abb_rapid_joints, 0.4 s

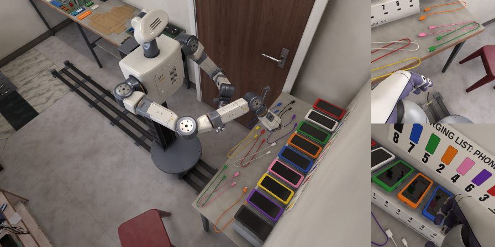R joints 79 -8 -75 58 45 -72 64, 656 170 1053, -3 15 -99, 100 9 -1, 17, tips 17 23 106, 17 68 107, 6 43 74, -10 40 66, -21 39 59. L joints 14 27 -27 126 51 -96 53, 365 63 939, -50 -44 -74, -86 21 46, 96, tips 15 12 123, 21 -106 124, 4 -106 125, -13 -107 122, -28 -104 102. Torso joints 763. Base. Camera 830 -522 2104, -42 35 -84, 75 66 -10
T_ROB_R: MoveAbsJ [79.3,-7.8,-75.2,58.3,44.9,-72.5,64.1], vmax, fine, tool0;
T_ROB_R: g_MoveTo 17.3;
T_ROB_R: Set_thumb [17.1,23.3,106.3];
T_ROB_R: Set_index [17.3,68.1,107.3];
T_ROB_R: Set_middle [5.7,43.1,74.3];
T_ROB_R: Set_ring [-9.9,40.1,66.1];
T_ROB_R: Set_little [-20.8,38.9,59.4];
T_ROB_L: MoveAbsJ [14.0,26.6,-26.5,126.2,51.3,-96.4,53.4], vmax, fine, tool0;
T_ROB_L: g_MoveTo 96.0;
T_ROB_L: Set_thumb [15.1,12.0,123.1];
T_ROB_L: Set_index [21.1,-105.7,124.2];
T_ROB_L: Set_middle [4.0,-106.2,125.3];
T_ROB_L: Set_ring [-12.6,-106.9,121.5];
T_ROB_L: Set_little [-28.2,-104.4,102.2];
Set_torso [763.5];
Set_base [0.0,0.0,0.0];

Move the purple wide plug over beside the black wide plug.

T_ROB_R: MoveAbsJ [82.5,-16.1,-84.7,44.7,53.1,-62.1,65.2], vmax, fine, tool0;
T_ROB_R: g_MoveTo 15.6;
T_ROB_R: Set_thumb [17.3,25.7,106.4];
T_ROB_R: Set_index [17.3,68.4,108.1];
T_ROB_R: Set_middle [5.8,44.1,74.4];
T_ROB_R: Set_ring [-9.9,40.2,65.6];
T_ROB_R: Set_little [-21.2,38.9,59.0];
T_ROB_L: MoveAbsJ [14.3,26.4,-26.7,126.3,51.2,-96.7,53.7], vmax, fine, tool0;
Set_torso [762.2];
